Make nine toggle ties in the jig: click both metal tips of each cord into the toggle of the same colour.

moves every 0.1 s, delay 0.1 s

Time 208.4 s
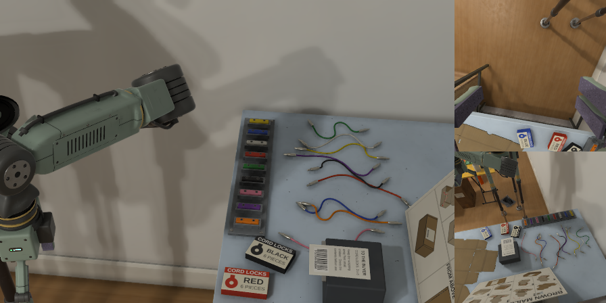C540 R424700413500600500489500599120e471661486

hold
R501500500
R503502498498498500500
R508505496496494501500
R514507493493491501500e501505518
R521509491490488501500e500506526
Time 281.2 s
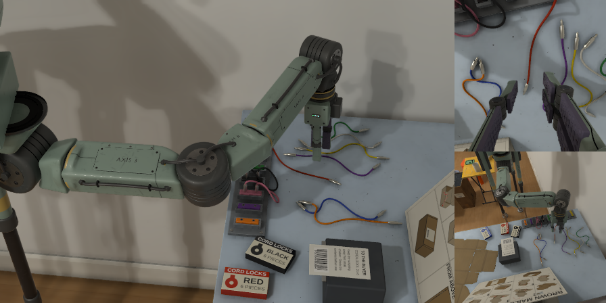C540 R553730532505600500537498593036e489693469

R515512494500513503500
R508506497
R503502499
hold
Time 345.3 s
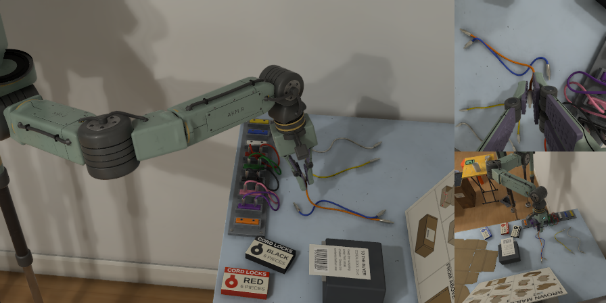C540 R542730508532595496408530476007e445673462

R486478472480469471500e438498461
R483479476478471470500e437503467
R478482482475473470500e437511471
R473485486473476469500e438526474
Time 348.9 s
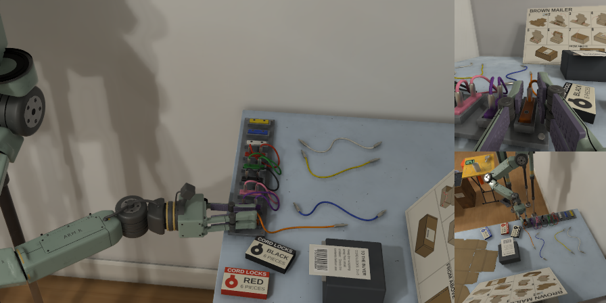C540 R511741490600500504504500400020e369738446

hold
hold
hold
R493497500500500502500
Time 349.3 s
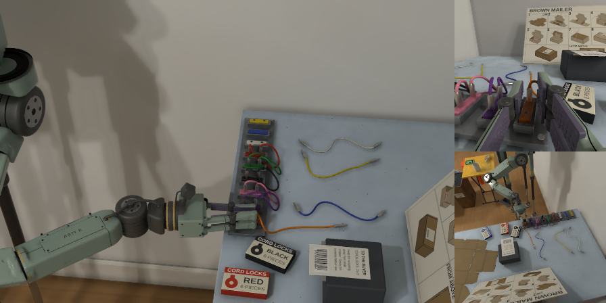C540 R511741490600500504504500400020e369738446

R488492499501500506500
R492484498504501513500e509446476
R500477498506501521500e523424472
R504477501510502524500e530416478
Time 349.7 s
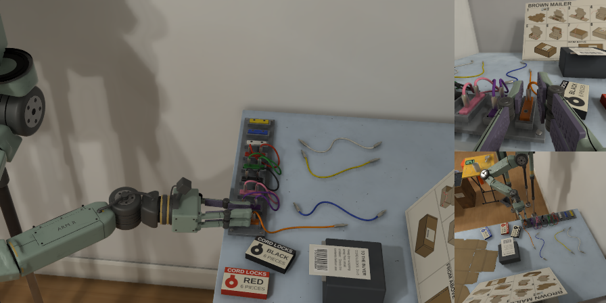C540 R507737490599510503503503400020e370725440

R509480501522508525500e538424487
R515486501533516525500
R519491501538521524500
R519494501538525522516
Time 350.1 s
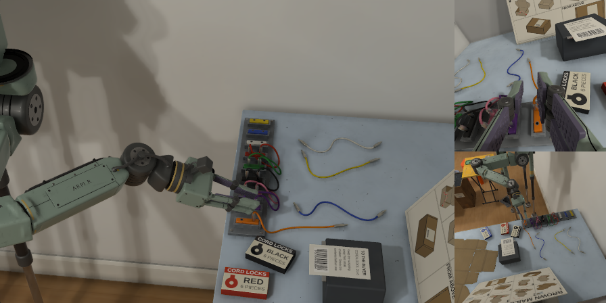C540 R512729490590544501486532406020e385694434

R520496500537529520500
R520497501535531519500
R520499501532533519500e546495511
R521499501530536518500e547494514
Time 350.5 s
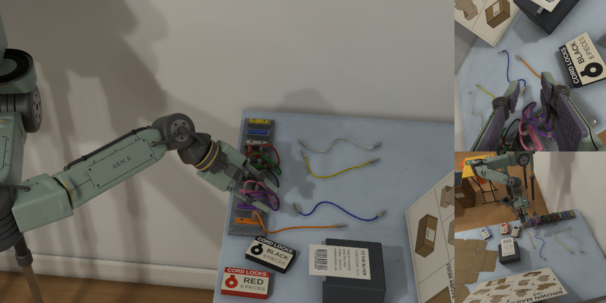C540 R520726490572569499440562449034e403689437

R522499501527538517500e546493517
R522500501525539516500e546495520
R523500502522540516500e543494522
R524500502520542515500e544493526
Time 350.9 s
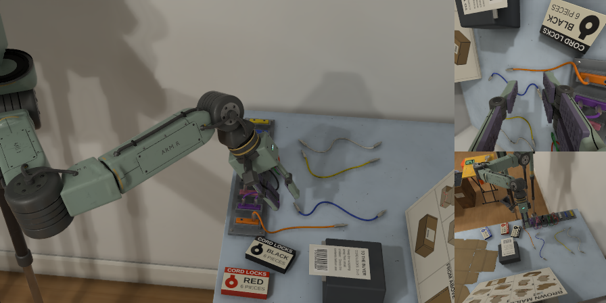C540 R530726490550587498415549517036e423686444

R525502502517543515500e544493530
R526503501515544515500e544495534
R528505501512546515500e546496541
R529508501509544515500e545498547
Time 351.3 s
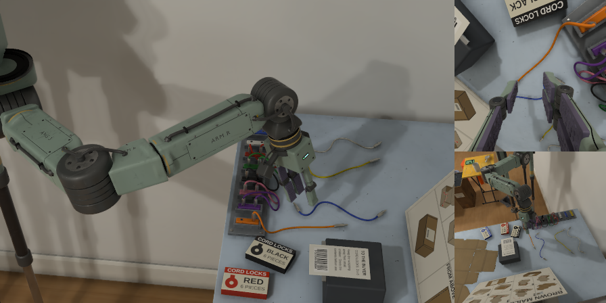C540 R540726491526596499438518577036e443684457

R526510501506537513500e539500547
R525510500503531510500
R523511500501525508500
R520512500501516505500
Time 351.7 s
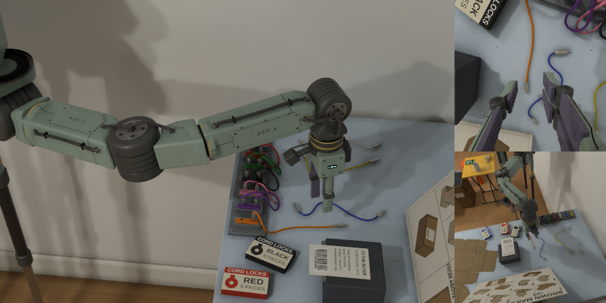C540 R552730492505600501488500599036e460683478

R514511499500508502500
R507506498
hold
hold
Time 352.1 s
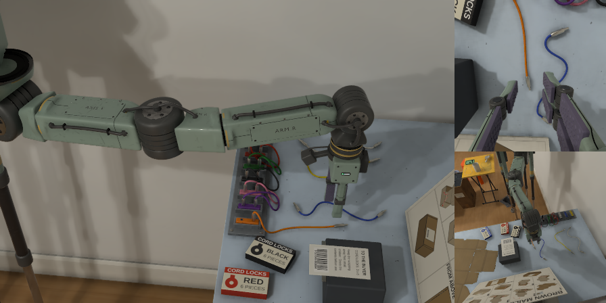C540 R558734493499600502504498600036e468685493

R500514496499492499482
R500527495498485499500
R500532496499489500500
R500527498
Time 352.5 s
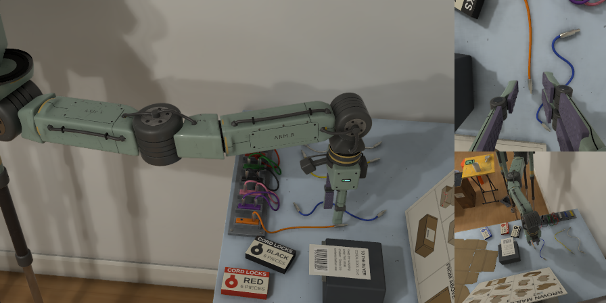C540 R558740491500600500493500600031e467688490

R500517499
R500509500
hold
hold
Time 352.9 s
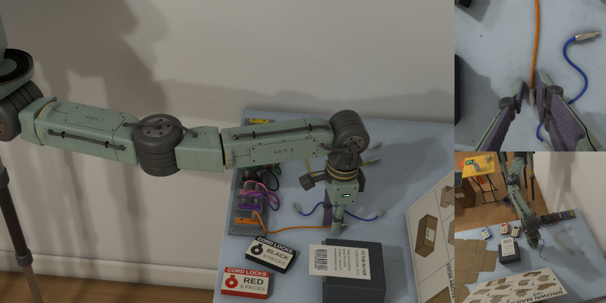C540 R557748491500600500490500599018e467692489

hold
R500502500499500500482
hold
R500502500500500500500
hold
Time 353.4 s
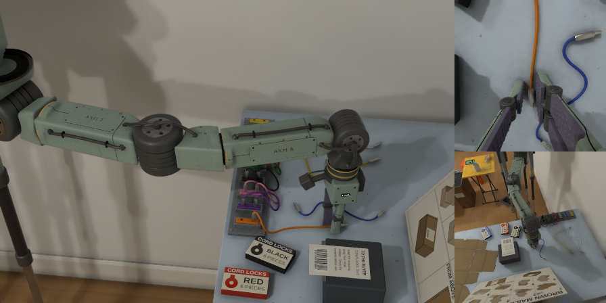C540 R557748491500600499490501599014e467692489

hold
hold
hold
hold
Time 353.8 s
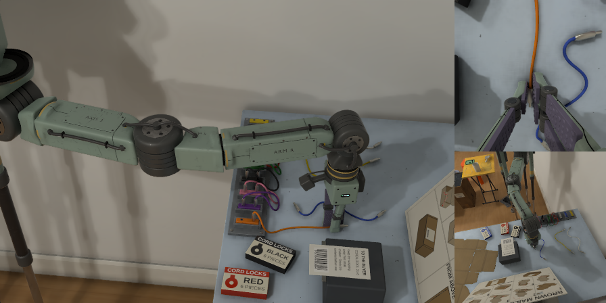C540 R557748491500600500490500599007e467693489

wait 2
R499495500500499499500
R498488499500496498500
R494482499499488494500e485487471
R489480500497480490500e475487456
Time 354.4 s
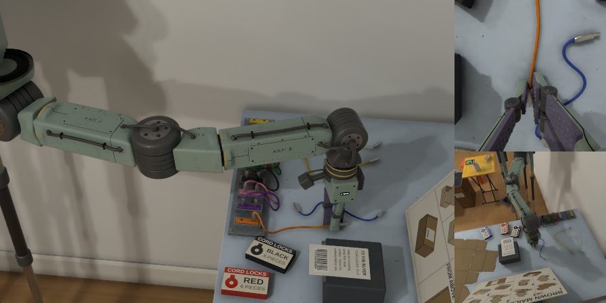C540 R557746491502600499487501599007e466692486

R484481499496473487500e467490449
R482482499494466485500
R479485499490461483500
R477486499487458481500
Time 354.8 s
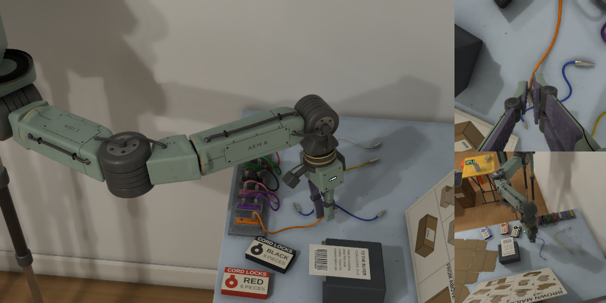C540 R551738491521598496452514587007e452687466

R476488500484457481500e451500460
R476490500481457481500e450499465
R477490500478459481500
R477492500476461480500
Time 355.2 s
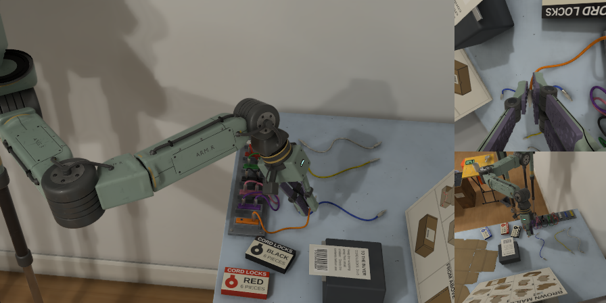C540 R541732490551586497420549535007e431687448

R477493500473463479500
R477493500471465478500e448504481
R477493501469467477500
R475495500466469476500
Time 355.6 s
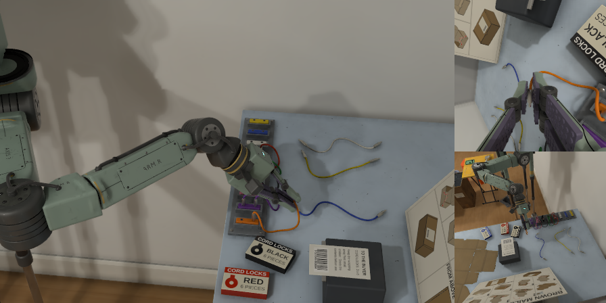C540 R531728490576565502438572469007e410689438

R475495500465473475500
R475495500464477474500
R474496500462480473500
R472499500460484471500
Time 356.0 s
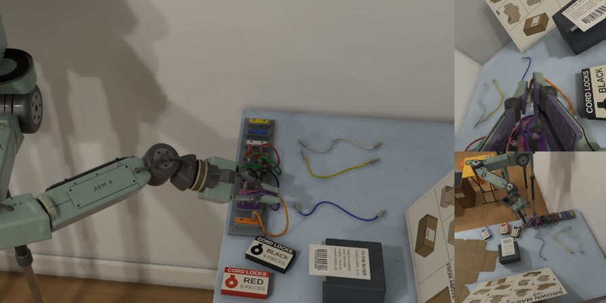C540 R520726490593537510487555418007e389697434

R472503500463489472500
R473513500474495477500
R477522500485498485500
R488521501493500493500
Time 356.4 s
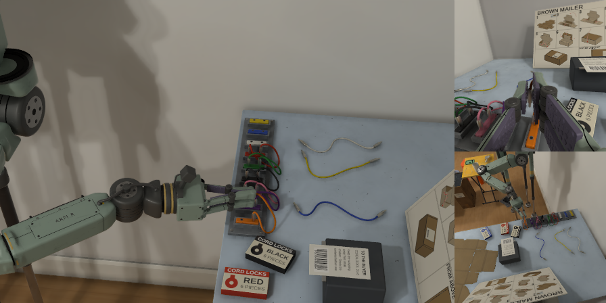C540 R508728490599505515515506401007e367723440

R496517500498500498500
R499510500
hold
hold
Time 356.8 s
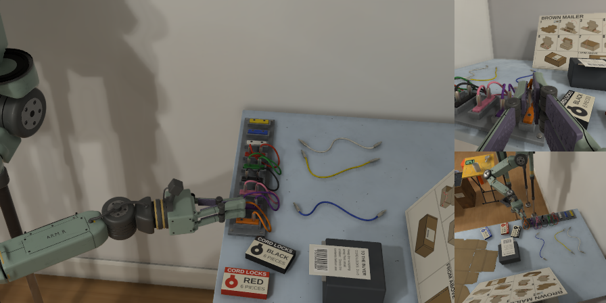C540 R504735491599499516516499401007e360736447

hold
hold
hold
Re503492495
Re504485491
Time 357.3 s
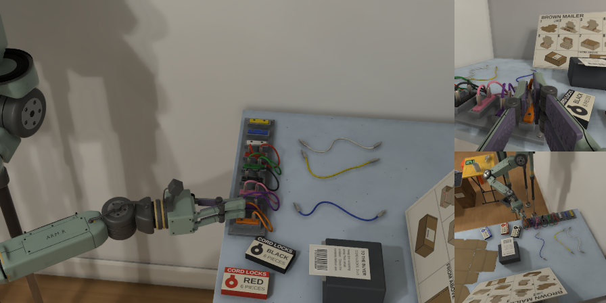C540 R504735491599500516516500401007e360735447

Re505482491
R500502500
R500506500e501498499
R500509500501500501500e499504501
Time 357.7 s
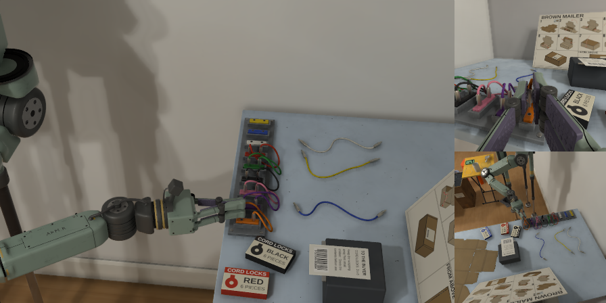C540 R504736491599500516516500401007e362730444

R500509500e499506503
R500509500e498509504
R500510500e497510505
R500512499e497509505
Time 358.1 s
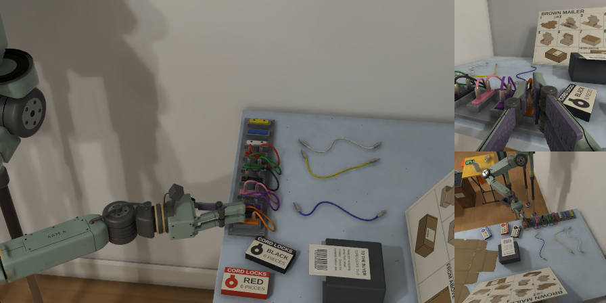C540 R504739491599500516516501401007e361733445

R500512499e497507504
R500510498e498505503
hold
hold
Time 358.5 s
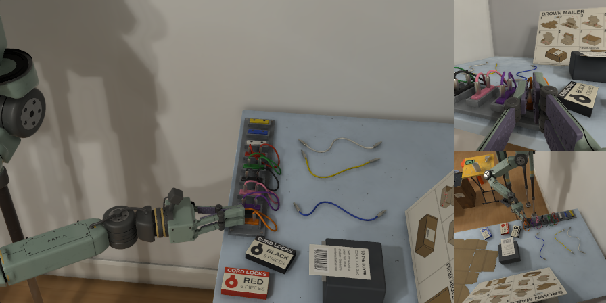C540 R504741491599498516516500401007e360737448

R500505498
R500501499500500502513
hold
R500500499
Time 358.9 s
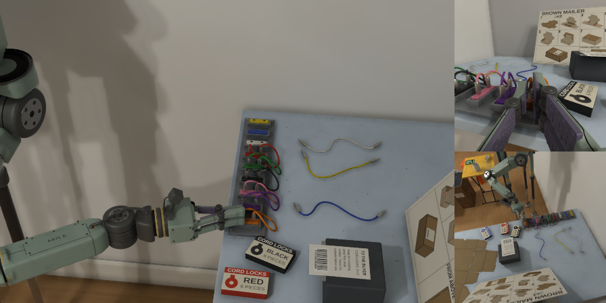C540 R504741491599499516516500401007e360736447

hold
hold
hold
R500500500
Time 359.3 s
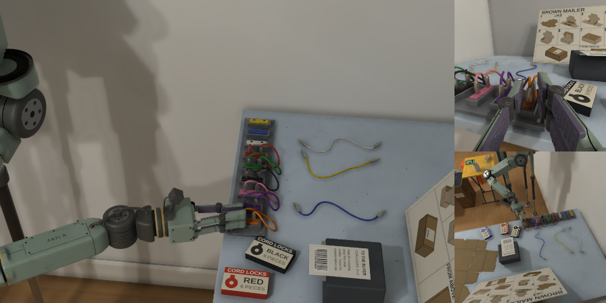C540 R504741491599500516516500401020e360735446

hold
hold
R501500498
R502500496 B499503500
R503500493 B497506500
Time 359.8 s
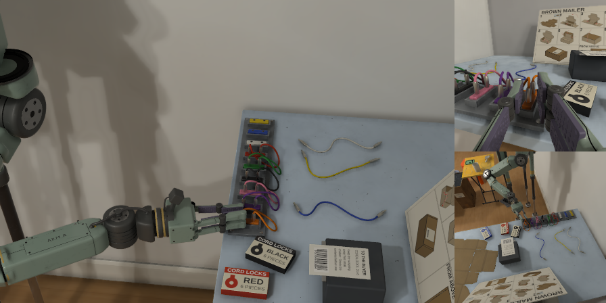C540 R505741490599500516516500401020e360735446

R504500492 B496509500
R505500490 B496511500
R506500489 B495512500
R506500489 B495512500
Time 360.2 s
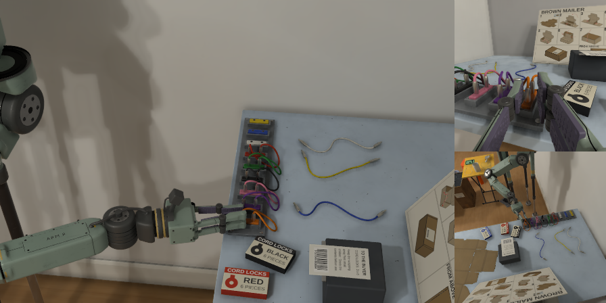C540 R505741490599500516516500401020e359735450

R505500490 B496511500
R504500493 B497508500
R502500497 B498504500
R500500498
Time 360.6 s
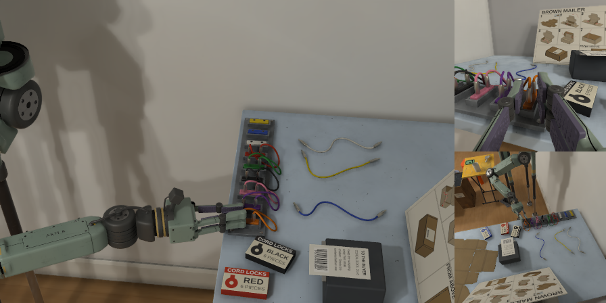C540 R504741491599500516516500401020e358735454

hold
hold
hold
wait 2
Re499506503
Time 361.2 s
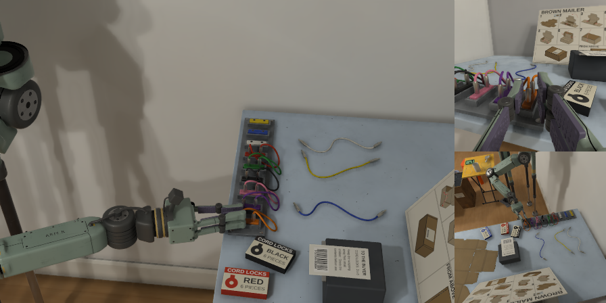C540 R504741490599500516516500401020e358735454

hold
R496495499499500502500e497490496
R491489498499501505500
R494484501500501511500
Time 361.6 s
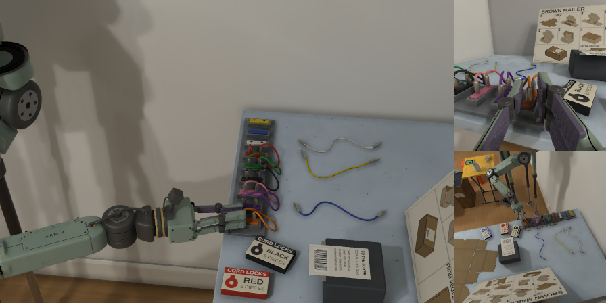C540 R504740490599501516516500401020e357735454

R501480505502501517500e523412471
R505479507503501519500e531403479
R507480510506503520500e535400491
R510483518516509524500e546402504
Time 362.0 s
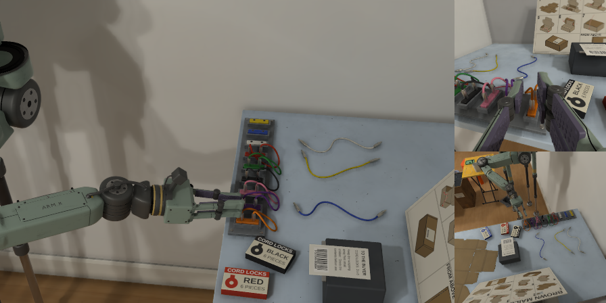C540 R503732491596522515514505401020e364701444

R513487525526516528516e555408517
R514492532531522528500e556435519
R512494535530526526500e553481510
R508498540530529525500e556514503
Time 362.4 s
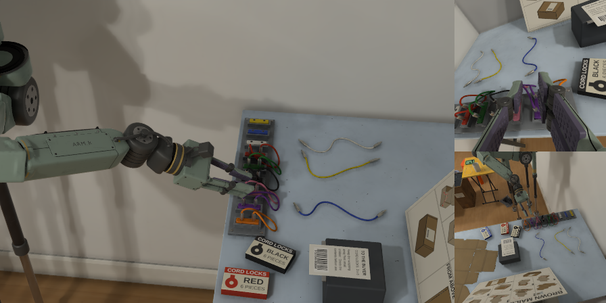C540 R508726501585553509486538409025e385665448

R506501544530532524500e562512510
R506501547528536523500e568507519
R505500550526540523500e572511526
R504501550524542522500e568506534
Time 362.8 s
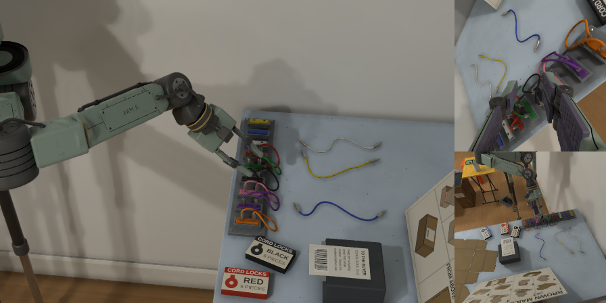C540 R512725520563577502433556451036e412668453

R504502552522544521500e563498542
R504502555519546519500e559496549
R504503557516546519500e553497553
R505504560513546518500e549499558
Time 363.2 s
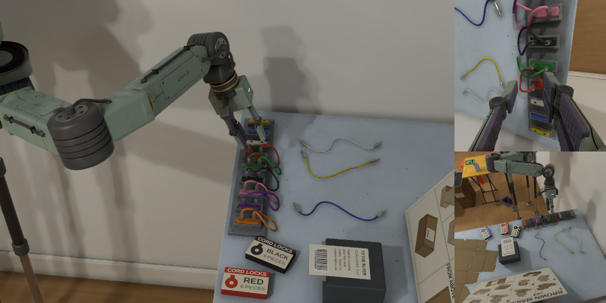C540 R513726543536593498409535521036e439669470

R506505564510546518500e545502563
R506507564507541516500e539507563
R506509560504532513500e531510560
R505509547502521508500e520509546
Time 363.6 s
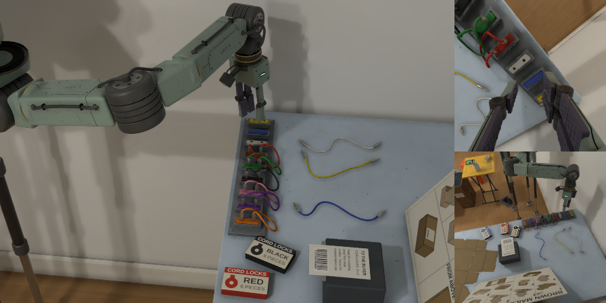C540 R516728569508600499437506577036e459670496

R504507531501509503500e511506529
R503504515501502500500
hold
hold
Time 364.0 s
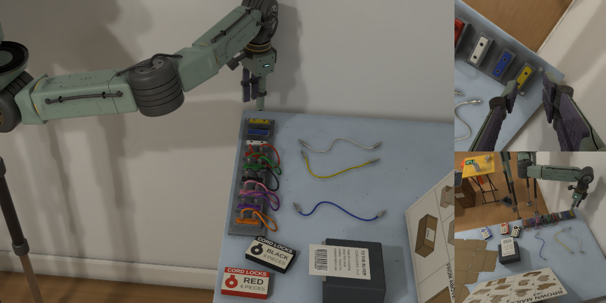C540 R517731584499600500453500588036e465673511

hold
hold
B501498500
R500500500 B504493500
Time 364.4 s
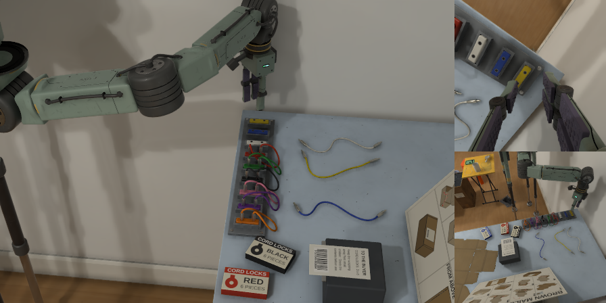C540 R517731584500600500452500588036e465673511

B509487500
B513480500
B517474500
B520469500
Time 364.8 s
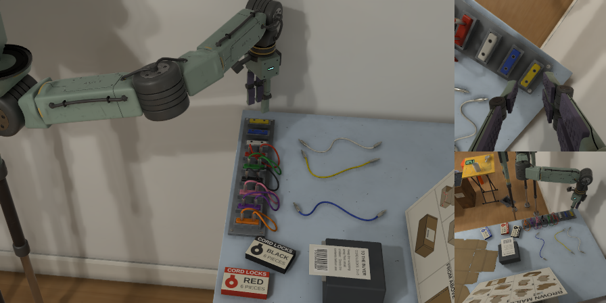C540 R521731580500600500452500588036e468673506

B523465500
B525462500
B527460500
B526460500
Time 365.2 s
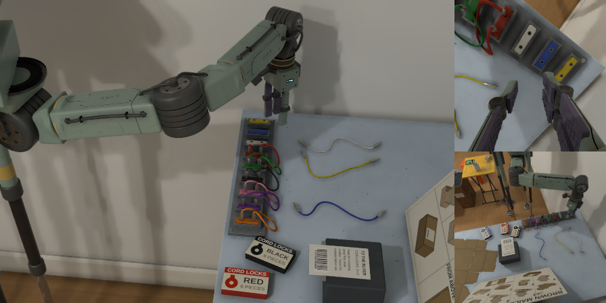C540 R532731566500600500452500588036e480673492

B526459500
B526461500
B524464500
B521468500
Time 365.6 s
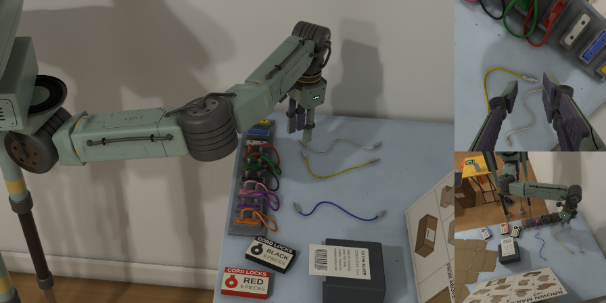C540 R545731549500600500452500588036e493673476

B519471500
B515477500
B511483500
B507489500
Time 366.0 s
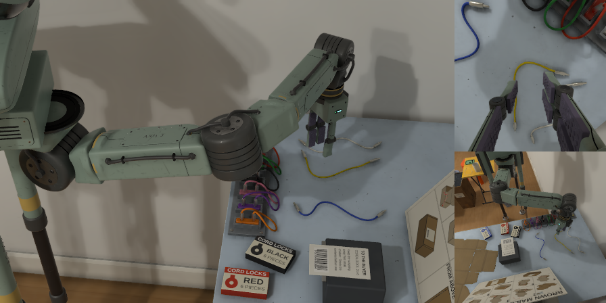C540 R555731537500600500452500588036e502673464

hold
hold
hold
hold
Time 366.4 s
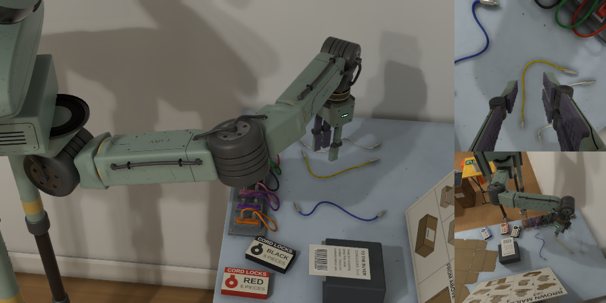C540 R557731535500600500452500588036e504673462

hold
R507501502
R516502506
R530504511
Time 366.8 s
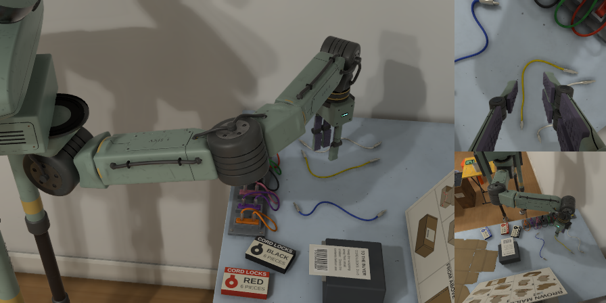C540 R558731536500600500453500588036e505674463

R542505515
R546505517e508511553
R543505516e504510558
R536503513
